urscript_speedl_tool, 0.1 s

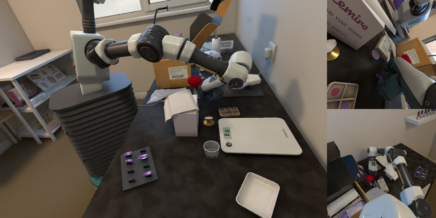R 149 432 679, 8 96 26, -89 -5 45, 1, tips 18 34 107, 19 57 109, 7 44 65, -10 42 58, -22 41 52. Base. Camera 1195, -9 55 83, 99 16 0

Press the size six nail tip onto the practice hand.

speedl(in_tool([0.000, 0.000, 0.000, 0.00, 0.00, 0.00]), a=5)
rq_move(255)
set_thumb([0.000, 0.000, 0.000])
set_index([0.000, 0.000, 0.000])
set_middle([0.000, 0.000, 0.000])
set_ring([0.000, 0.000, 0.000])
set_little([0.000, 0.000, 0.000])
set_base([0.000, 0.000, 0.00])
